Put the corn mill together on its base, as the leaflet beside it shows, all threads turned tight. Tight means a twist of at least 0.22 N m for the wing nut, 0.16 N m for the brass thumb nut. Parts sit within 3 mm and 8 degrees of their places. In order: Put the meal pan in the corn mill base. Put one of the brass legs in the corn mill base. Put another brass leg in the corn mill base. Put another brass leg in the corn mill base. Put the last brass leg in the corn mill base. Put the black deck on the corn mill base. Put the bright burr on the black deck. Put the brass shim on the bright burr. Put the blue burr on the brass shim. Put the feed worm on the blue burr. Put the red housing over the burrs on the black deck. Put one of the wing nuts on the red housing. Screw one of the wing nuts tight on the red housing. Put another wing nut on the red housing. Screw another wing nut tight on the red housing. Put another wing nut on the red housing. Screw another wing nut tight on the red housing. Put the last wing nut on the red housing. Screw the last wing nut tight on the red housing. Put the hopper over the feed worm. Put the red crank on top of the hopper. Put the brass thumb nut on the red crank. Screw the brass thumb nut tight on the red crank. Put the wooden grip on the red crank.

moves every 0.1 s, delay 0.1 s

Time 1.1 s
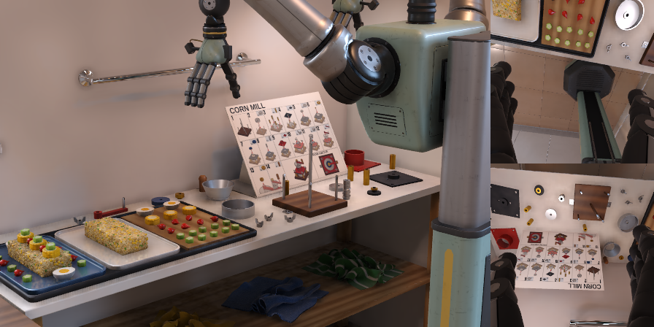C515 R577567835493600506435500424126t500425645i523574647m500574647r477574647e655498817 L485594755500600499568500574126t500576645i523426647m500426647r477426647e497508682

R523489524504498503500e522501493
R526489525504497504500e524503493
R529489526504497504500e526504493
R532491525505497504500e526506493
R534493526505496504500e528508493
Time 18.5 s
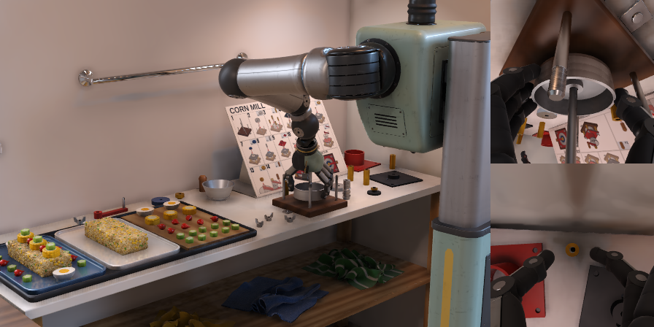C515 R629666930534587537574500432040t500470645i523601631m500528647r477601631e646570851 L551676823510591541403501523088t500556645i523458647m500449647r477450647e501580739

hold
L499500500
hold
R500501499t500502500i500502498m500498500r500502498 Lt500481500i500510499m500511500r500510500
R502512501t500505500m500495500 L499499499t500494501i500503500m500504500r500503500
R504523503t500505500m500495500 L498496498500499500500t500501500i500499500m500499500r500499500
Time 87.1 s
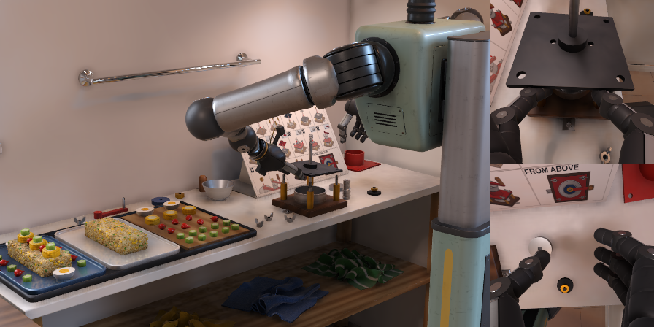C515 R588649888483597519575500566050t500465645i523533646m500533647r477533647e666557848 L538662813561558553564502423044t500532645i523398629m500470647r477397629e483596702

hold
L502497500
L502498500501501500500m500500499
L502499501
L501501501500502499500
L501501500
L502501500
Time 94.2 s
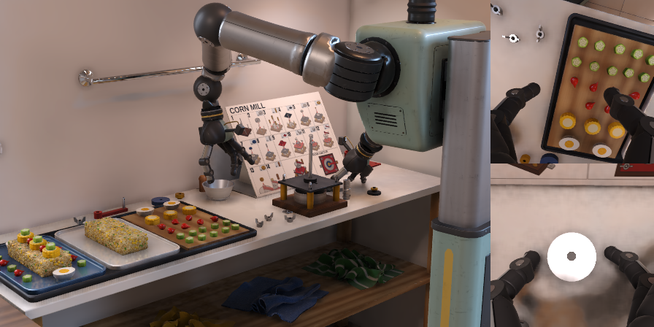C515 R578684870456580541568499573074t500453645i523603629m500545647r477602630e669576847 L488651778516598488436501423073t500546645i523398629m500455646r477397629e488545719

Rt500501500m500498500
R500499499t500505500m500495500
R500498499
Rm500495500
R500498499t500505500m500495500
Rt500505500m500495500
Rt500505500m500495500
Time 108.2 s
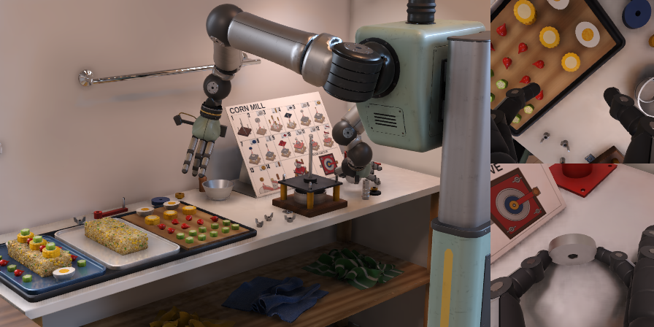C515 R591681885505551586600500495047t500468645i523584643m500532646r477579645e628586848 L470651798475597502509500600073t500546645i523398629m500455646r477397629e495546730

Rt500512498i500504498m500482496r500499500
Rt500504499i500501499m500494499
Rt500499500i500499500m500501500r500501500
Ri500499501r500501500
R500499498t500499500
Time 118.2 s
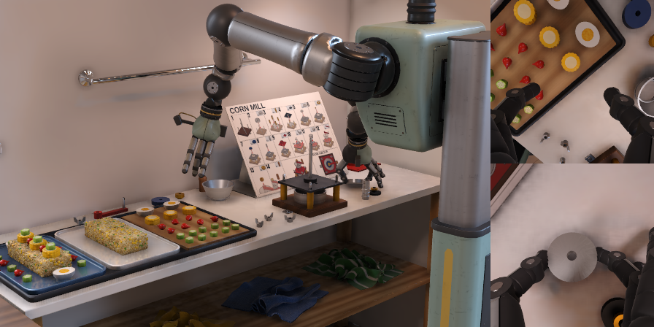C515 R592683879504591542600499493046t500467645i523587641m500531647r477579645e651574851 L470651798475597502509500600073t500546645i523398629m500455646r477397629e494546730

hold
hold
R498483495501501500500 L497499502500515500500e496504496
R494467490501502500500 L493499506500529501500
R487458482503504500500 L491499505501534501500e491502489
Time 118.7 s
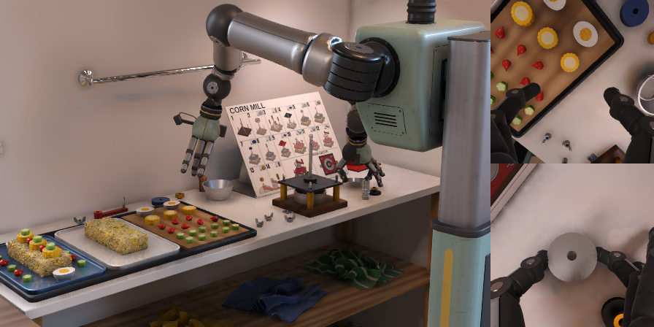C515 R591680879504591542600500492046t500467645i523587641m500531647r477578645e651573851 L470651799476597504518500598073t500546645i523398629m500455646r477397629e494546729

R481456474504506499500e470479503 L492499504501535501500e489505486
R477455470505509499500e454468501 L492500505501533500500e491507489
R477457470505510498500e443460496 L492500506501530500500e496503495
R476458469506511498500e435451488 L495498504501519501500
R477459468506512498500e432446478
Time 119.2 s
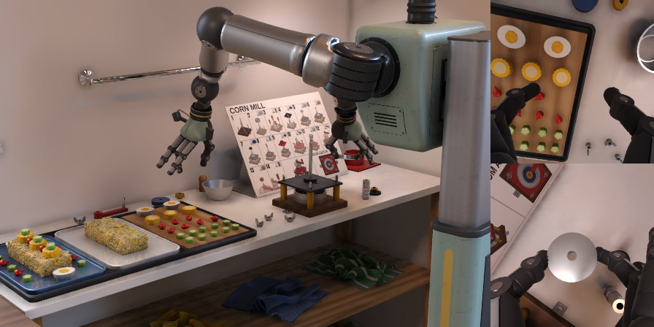C515 R581658866510588547598500480046t500467645i523587641m500531647r477578645e634559851 L466652803482597518572500569073t500546645i523398629m500455646r477397629e489547723

R477459467506512497500e431447467
R475461466507513496500e433453459
R473466463506512497500e438460452
R471469461505511497500e443465446
R470472460505511497500e447471440
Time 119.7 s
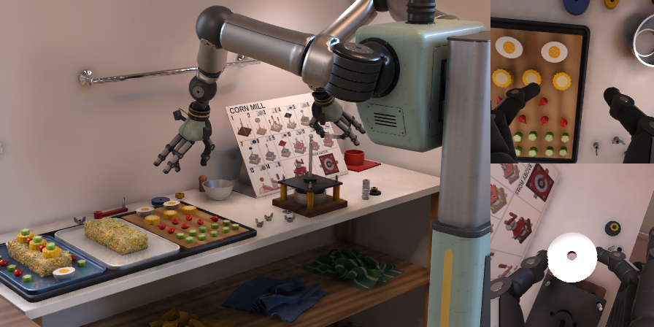C515 R568638848524581553591500459046t500467645i523587641m500531647r477578645e600532833 L465652803483596520576500565073t500546645i523398629m500455646r477397629e489547722

R471477460505510497500e453478437
R472484462504507498500e460485438
R476491467502505498500e469492445
R485500479501503499500e480501465
R493508490e488508487
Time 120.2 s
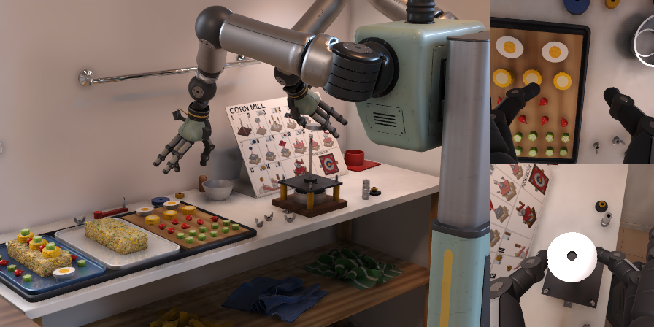C515 R553627828537575555583499445046t500467645i523587641m500531647r477578645e577520800 L465652803483596520576500565073t500546645i523398629m500455646r477397629e489547722

R499507498
R501503500
hold
hold
hold
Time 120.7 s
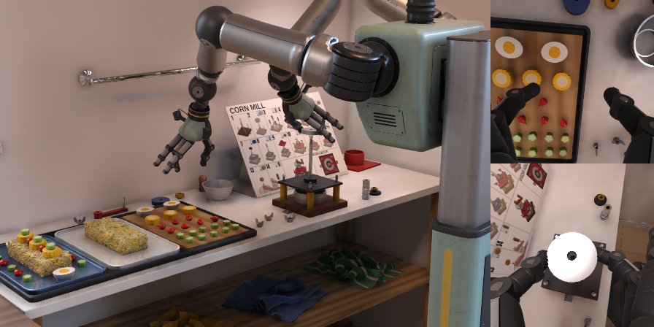C515 R550630825538575555583499444046t500467645i523587641m500531647r477578645e574522796 L465652803483597520576500565073t500546645i523398629m500455646r477397629e489547722

hold
hold
hold
R502500500 L502499500
R503500500 L502500501
R503500500
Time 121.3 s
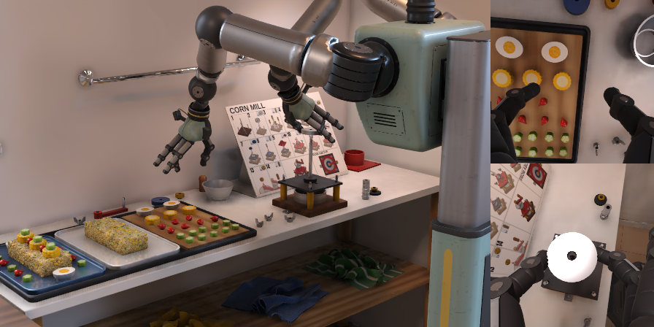C515 R551630825537575555583499444046t500467645i523587641m500531647r477578645e574522797 L465652803483596520576500566073t500546645i523398629m500455646r477397629e489547722

R502499500 L502499500
hold
hold
R501502500503500498500
R500505500505500496500
R500506499504500496500
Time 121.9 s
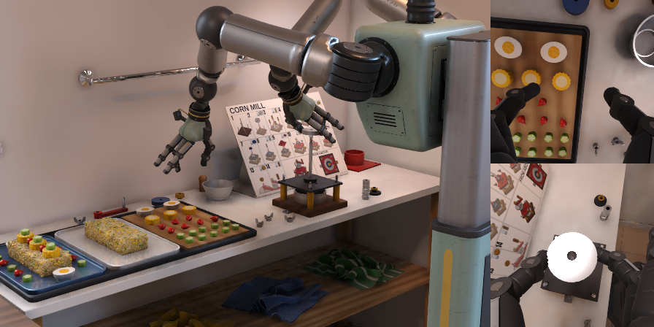C515 R551631826538574556583499444046t500467645i523587641m500531647r477578645e573523796 L465652804483596520576500566073t500546645i523398629m500455646r477397629e489547723

R501505499
R501505499
R502505500500500501500
R502503500
hold
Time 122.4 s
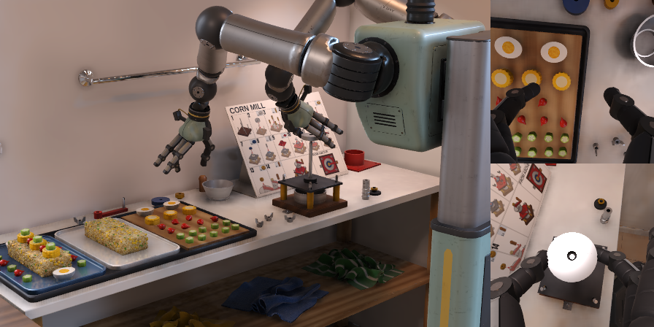C515 R551634825541570558583498444046t500467645i523587641m500531647r477578645e569528793 L465652803483596520576500565073t500546645i523398629m500455646r477397629e489547723

hold
Rm500475492
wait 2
R502510499
R501521499
R501528500
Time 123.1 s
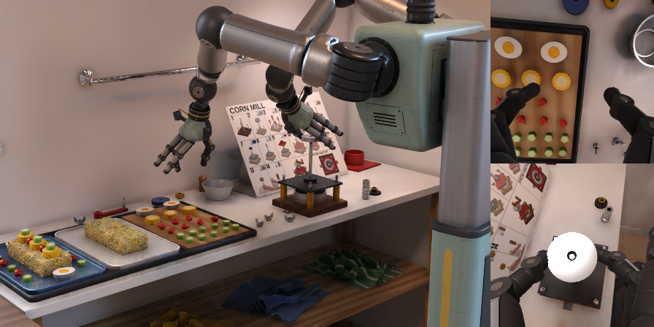C515 R551637825541570558583499444046t500467645i523587641m500531647r477578645e568529794 L465652803483596520576500566073t500546645i523398629m500455646r477397629e489547723

R501529500
R502530500
R502530500e492533507
R502529499e494531507
R501526500e494527502
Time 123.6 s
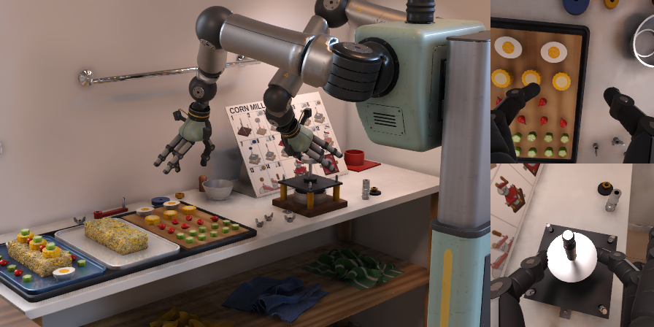C515 R551655825541570558583498444046t500467645i523587641m500530647r477578645e563547796 L465652803483596520576500566073t500546645i523398629m500455646r477397629e489547723

R501521500e495524501
R502514499e497519502
R502506499e499510502
Re499504499
R501499500
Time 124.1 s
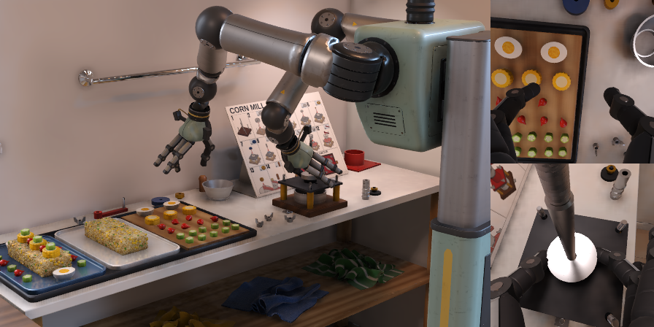C515 R551664825541570558583499444046t500467645i523587641m500530647r477578645e562554797 L465652803483596520576500566073t500546645i523398629m500455646r477397629e489547723

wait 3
Rt500508499m500487497
R501495500t500501500m500499500
R501482500t500499500m500501500
R501468500
R502456499t500499500m500501500
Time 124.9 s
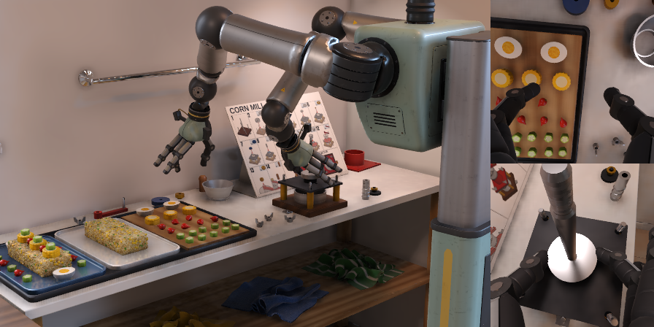C515 R551661826541570558583499444048t500466645i523587641m500532647r477578645e563551798 L465652803483597520576500565073t500546645i523398629m500455646r477397629e489547723

R503449498500501500500t500495500i500507495m500505500r500512494
R503445499500504500500t500493500i500508494m500507500r500514492e512458491
R505448498500509500500i500508494r500514492e511458482
R510449494499519501500i500509493r500513491e511463482
R516457490499528501500i500508494r500511492e509474486
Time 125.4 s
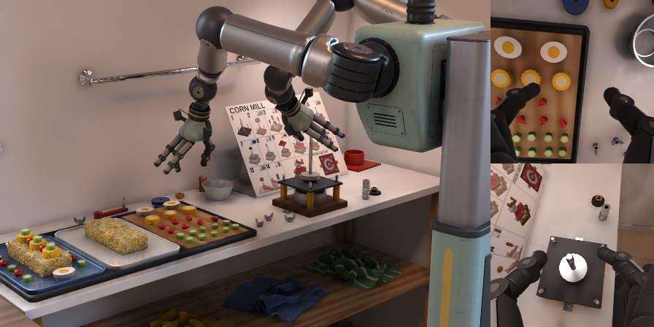C515 R552634825544571556579499439059t500461645i523594636m500537647r477591638e569529795 L465652803483597520576500565073t500546645i523398629m500455646r477397629e489547723

R525485487499534501500e505494503
R532513486499538502500e503510521
R534527492499538502500i500502498r500503498e508517536
R533528500500538502500e516521549
R532527508500539503500e525524558
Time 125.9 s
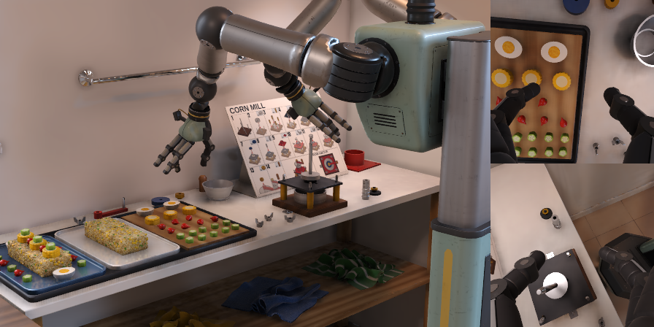C515 R565630818565574519528500404061t500459645i523601631m500538647r477601631e575525801 L465652803483596520576500565073t500546645i523398629m500455646r477397629e489547723

R530526515500539503500i500503497e533525558
R528525522500539503500
R526523526501538503500
R525522528501538503500
R525521528501538503500
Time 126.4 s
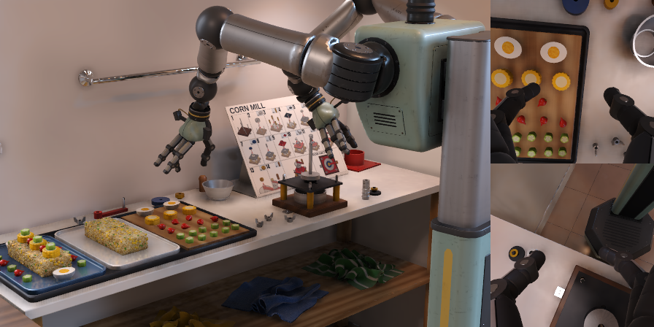C515 R580644827557577471456500410061t500459645i523601631m500538647r477603629e595537832 L465652804483596520576500566073t500546645i523398629m500455646r477397629e489547723

R525521530502538502500
R526521531502538502500
R526522532502537503500
R527523534502537502500e561535514
R526523534501533501500
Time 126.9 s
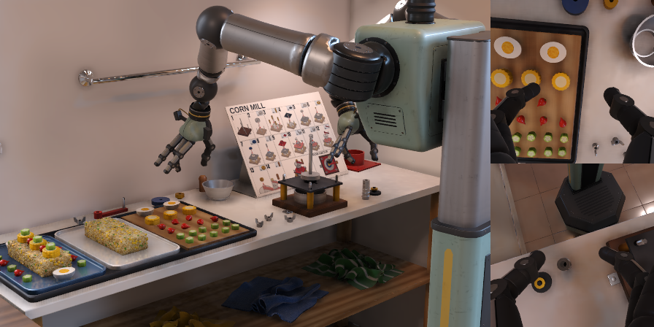C515 R593656844521580443407498463061t500459645i523601631m500538647r477603629e629551849 L465652804483596520576500565073t500546645i523398629m500455646r477397629e489547723

R524521531501527501500e536528503
R517515523502519501500e524519501
R512510515502512500500e512511500
R506505508501505500500e500507499
R503501502500502500500
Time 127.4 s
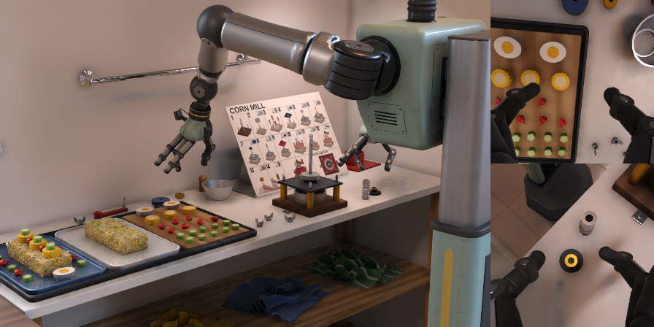C515 R604667859493581442400497508061t500459645i523601631m500538647r477603629e649564851 L466652804483596520576500565073t500546645i523398629m500455646r477397629e489547723

hold
hold
hold
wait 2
R499499497
R498499497
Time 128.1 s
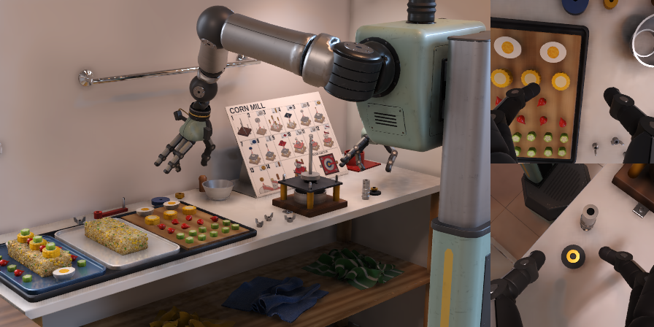C515 R604667860492581442401497510061t500459645i523601631m500538647r477603629e650565851 L466652804483596520576500565073t500546645i523398629m500455646r477397629e489547723

hold
R500498498
hold
R500499498t500501500i500502498m500499500
R500508498t500504500m500496500
R501519498t500508500m500492500
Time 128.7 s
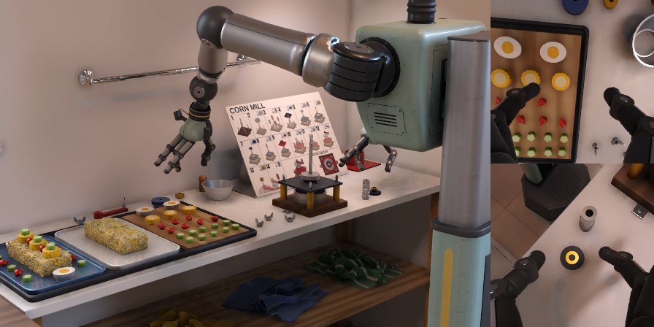C515 R604667860492581442401497509061t500459645i523600631m500538647r477603629e650565851 L466652804483596520576500565073t500546645i523398629m500455646r477397629e489547723

R501525498t500510500m500490500e489521501
R501527498t500504500m500497500
R501522498t500505499i500502498m500492498r500498502
R500514498t500502500i500503497m500498500r500500501
R500508498t500505500i500503497m500496500
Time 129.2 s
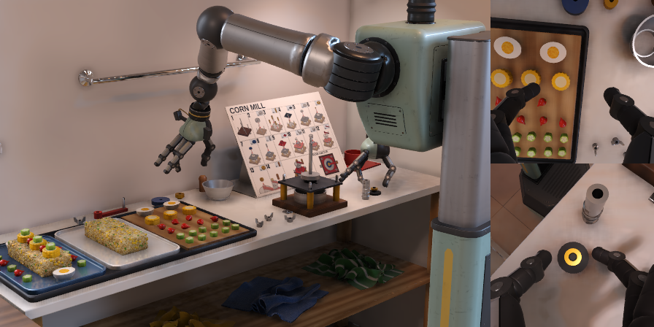C515 R604680860492581441400497509044t500467645i523600632m500530646r477602629e646574851 L465652804483597520576500565073t500546645i523398629m500455646r477397629e489547723

R500503499e495509499
R500500499t500505499i500502498m500492498r500499501
Rt500500501i500503497m500500501r500501499
Rt500501500m500499500
Ri500503498m500502501
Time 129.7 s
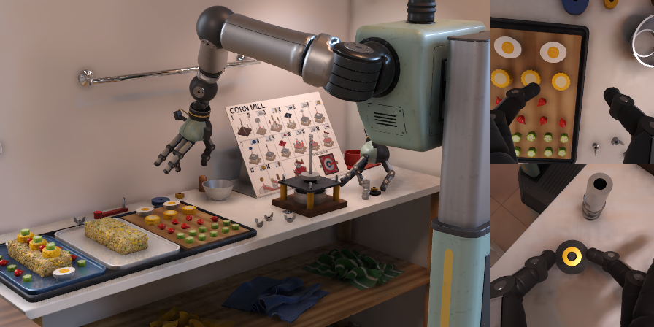C515 R604683860492581441401497509034t500472645i523598633m500524646r477601631e645577851 L465652804483596520576500565073t500546645i523398629m500455646r477397629e489547723

Ri500504496m500499500
Rt500504500m500496500
R500499498t500505500
Rm500495500
Rt500505500m500496500
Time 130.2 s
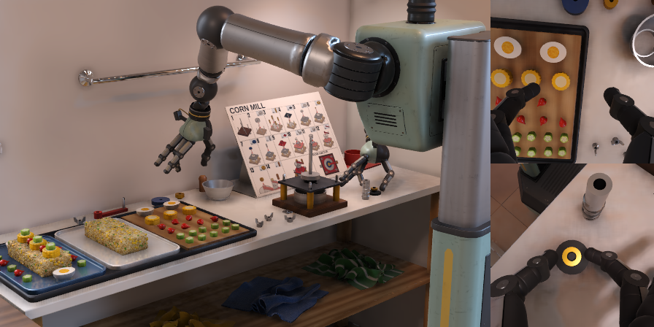C515 R604683859492581442401497509028t500475645i523602629m500521646r477601631e645577851 L465652804483596520576500566073t500546645i523398629m500455646r477397629e489547723

Rt500505500m500496500
Rt500505500m500496500
Rt500505500m500496500
Rt500502500m500495500
Rt500502499i500499501m500496498
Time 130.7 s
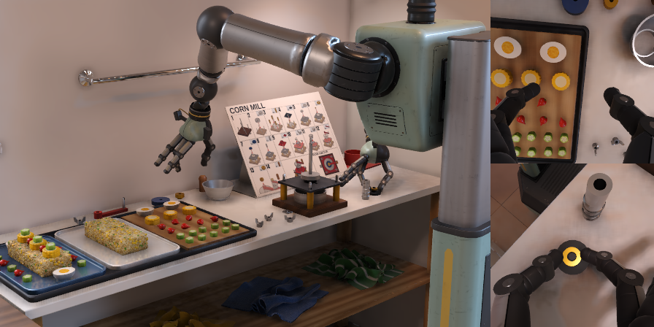C515 R604683859492581442401497510018t500481645i523602629m500517647r477601631e645577851 L466652804483596520576500565073t500546645i523398629m500455646r477397629e489547723

Rt500503499i500497503m500494498r500499501
Rt500505499i500495504m500494498r500497503
Ri500494505r500496503
Ri500494505r500496503
Ri500494504r500497503
